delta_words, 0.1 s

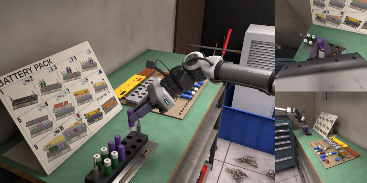R -11 407 648, -77 64 -9, -8 5 100, 17. Base. Camera 557, 0 45 89, 100 0 0

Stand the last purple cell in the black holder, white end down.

R left 9 down 18 near 10 tipaway 2 ccw 1 tipleft 4 close 8
